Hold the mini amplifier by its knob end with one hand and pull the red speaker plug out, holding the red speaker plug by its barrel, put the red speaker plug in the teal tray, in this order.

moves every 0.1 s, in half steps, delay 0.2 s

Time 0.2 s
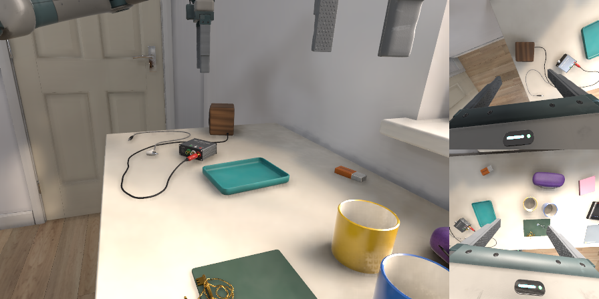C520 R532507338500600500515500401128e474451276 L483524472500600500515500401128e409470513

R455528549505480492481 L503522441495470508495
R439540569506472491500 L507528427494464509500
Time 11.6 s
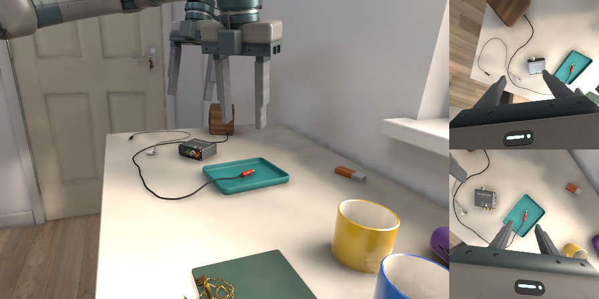C520 R508541388509599513585500447060e482466296 L477537435488598481584500446100e422471506

hold
hold
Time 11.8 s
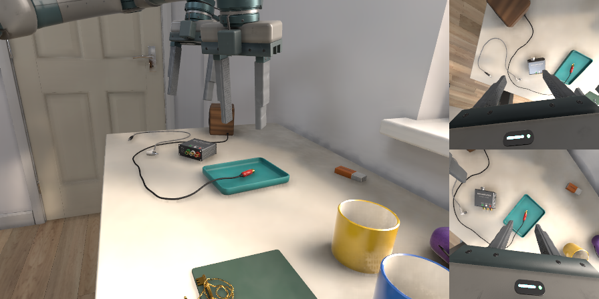C520 R508541388509599513585500447060e482466296 L477537435488598481584500446100e422471506

hold
hold
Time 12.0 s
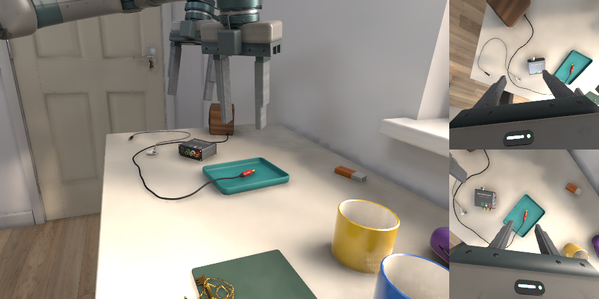C520 R508541388509599513585500447060e482466296 L477537435488598481584500446100e422471506

hold
hold
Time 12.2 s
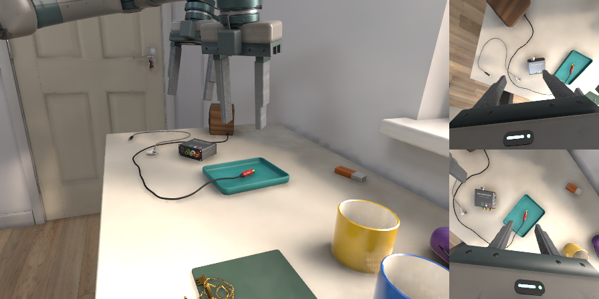C520 R508541388509599513585500447060e482466296 L477537435488598481584500446100e422471506

hold
hold
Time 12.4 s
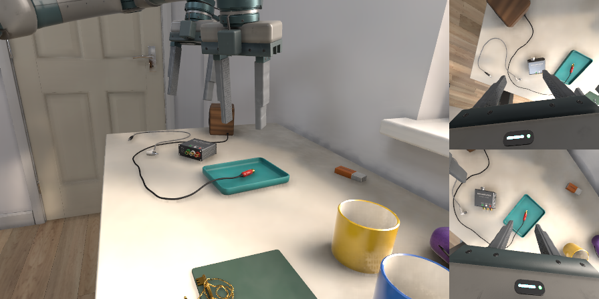C520 R508541388509599513585500447060e482466296 L477537435488598481584500446100e422471506

done
